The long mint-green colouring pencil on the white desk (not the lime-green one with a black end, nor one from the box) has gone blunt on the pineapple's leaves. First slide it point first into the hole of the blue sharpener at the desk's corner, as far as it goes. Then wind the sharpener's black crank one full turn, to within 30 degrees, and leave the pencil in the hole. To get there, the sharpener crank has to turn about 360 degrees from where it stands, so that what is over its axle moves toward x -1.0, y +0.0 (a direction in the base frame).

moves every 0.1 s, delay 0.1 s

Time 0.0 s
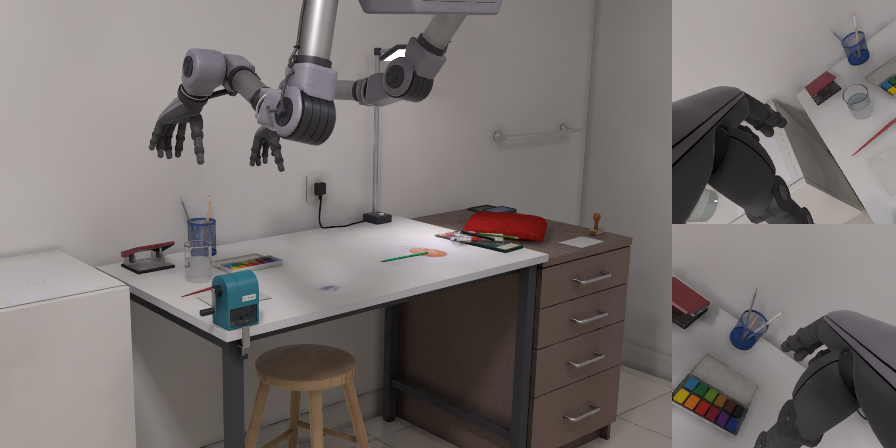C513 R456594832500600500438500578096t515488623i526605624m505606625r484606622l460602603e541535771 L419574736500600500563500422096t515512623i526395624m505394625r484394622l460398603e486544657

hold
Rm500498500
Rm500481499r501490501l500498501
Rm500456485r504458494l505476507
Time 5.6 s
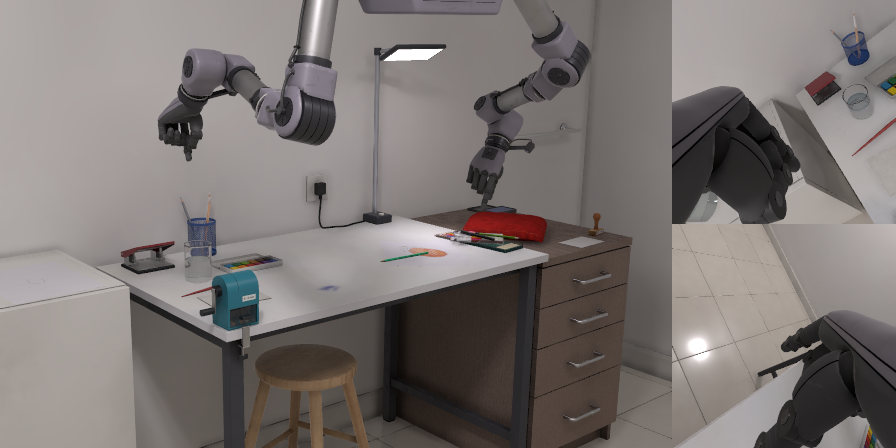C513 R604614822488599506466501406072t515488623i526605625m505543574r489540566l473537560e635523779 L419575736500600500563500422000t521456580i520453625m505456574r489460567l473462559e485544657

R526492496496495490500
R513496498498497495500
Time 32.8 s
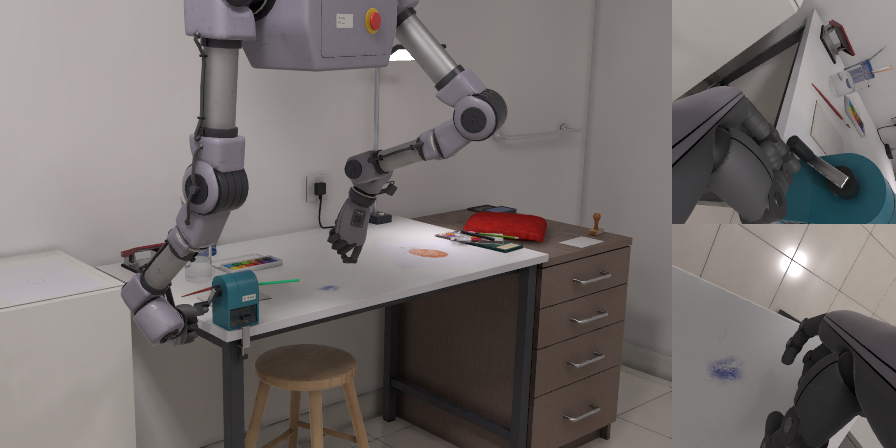C513 R502634773448559562507576435031t515515610i524579611m505543574r489541566l473538559e574548709 L429656712567508574568454443000t521456580i520453624m505456574r489460567l473462559e447573637

L490490511
L492488510
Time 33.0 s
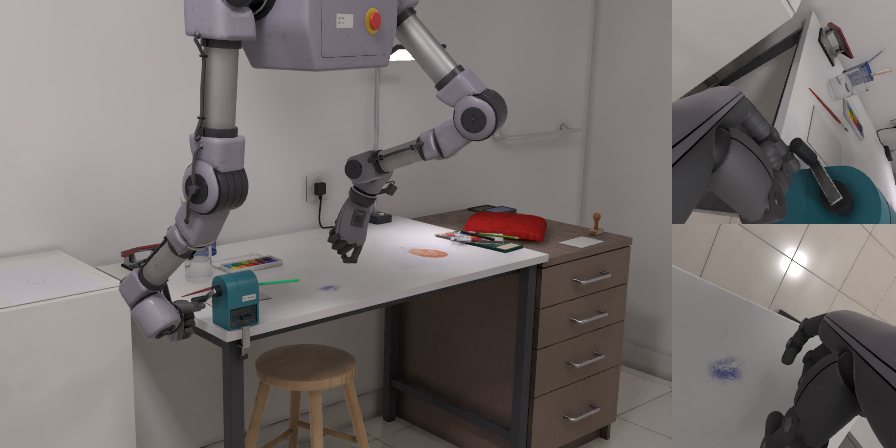C513 R502634773448559562507576435031t515515610i524579611m505543574r489541566l473538559e574548709 L427654715567508574568454443000t521456580i520453624m505456574r489460567l473462559e447573637

L494486508
L496484506
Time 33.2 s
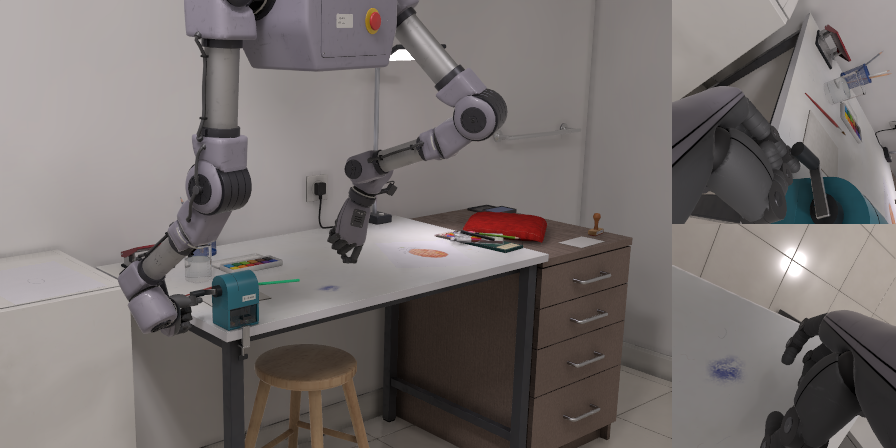C513 R502634773448559562507576435031t515515610i524579611m505543574r489541566l473538559e574548709 L425651716567508574568454443000t521456580i520453624m505456574r489460567l473462559e450573637

L497484504i500499500
L499483501
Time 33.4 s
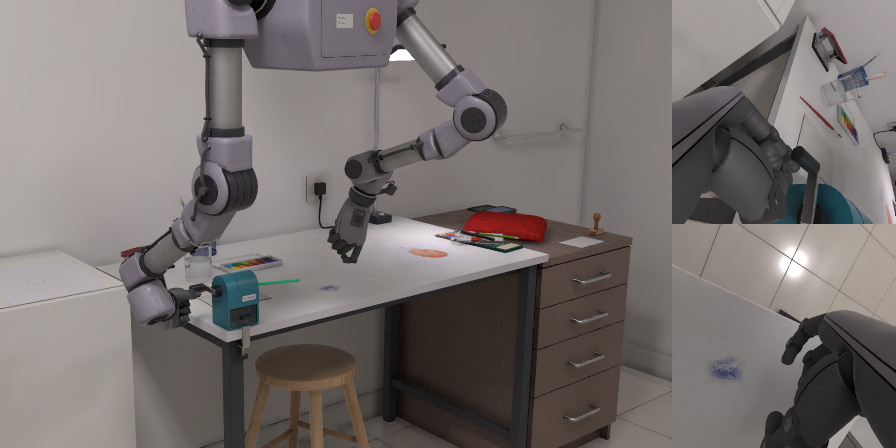C513 R502634773448559562507576435031t515515610i524579611m505543574r489541566l473538559e574548709 L425647717567508574568454443000t521456580i520453624m505456574r489460567l473462559e453573635

L501483499
L503483496i500497501
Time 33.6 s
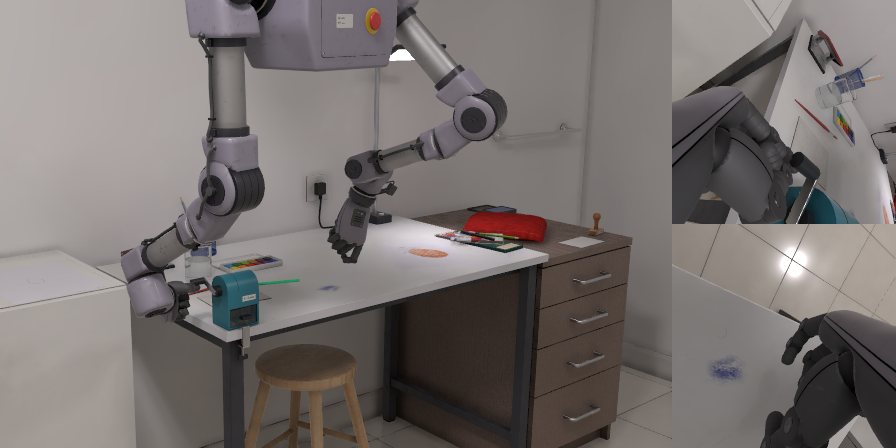C513 R502634773448559562507576435031t515515610i524579611m505543574r489541566l473538559e574548709 L425644717567508574568454443000t521456580i520454624m505456574r489460567l473462559e456573633

L505484495
L507486492
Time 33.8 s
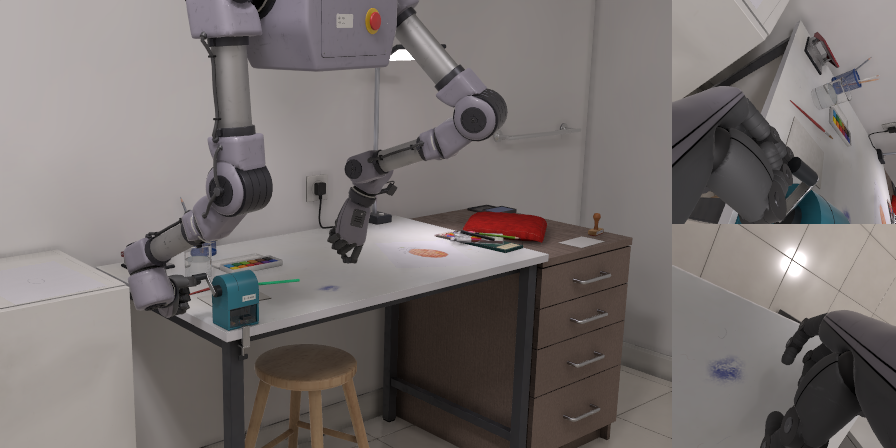C513 R502634773448559562507576435031t515515610i524579611m505543574r489541566l473538559e574548709 L426641716567508574568454443000t521456580i520453624m505456574r489460567l473462559e460572631

L508488490
L509491488i500498501
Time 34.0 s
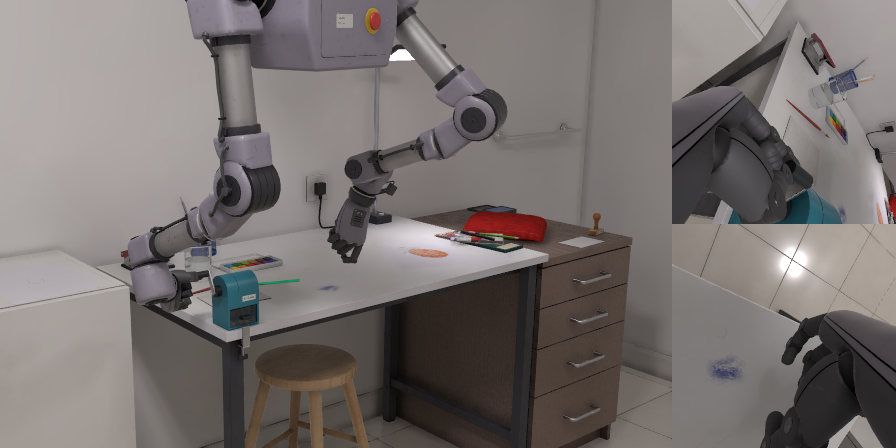C513 R502634773448559562507576435031t515515610i524579611m505543574r489541566l473538559e574548709 L427638714567508574568454443000t521456580i520453625m505456574r489460567l473462559e463571628

L510493488
L511496487
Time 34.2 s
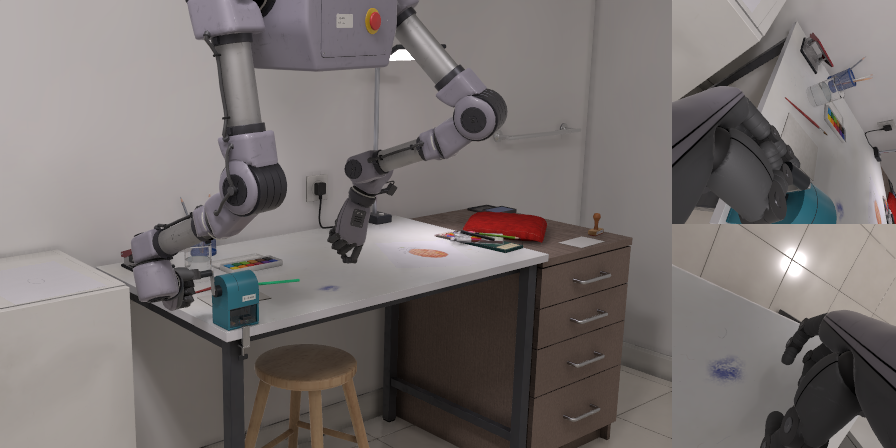C513 R502634773448559562507576435031t515515610i524579611m505543574r489541566l473538559e574548709 L429636711567508574568454443000t521456580i521450626m505456574r489460567l473462559e466571626

L511499487
L511502486
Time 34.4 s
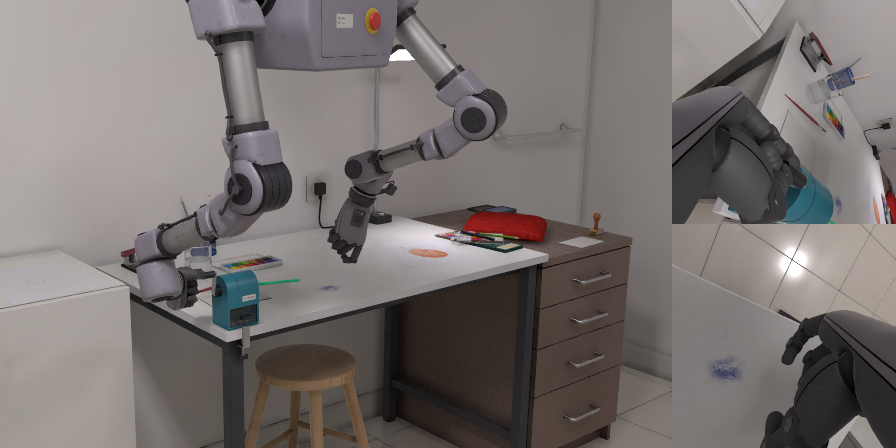C513 R502634773448559562507576435031t515515610i524579611m505543574r489541566l473538559e574548709 L432636709567508574568454443000t521456580i521449626m505456574r489460567l473462559e468570623

L510505487
L510508488i500502499
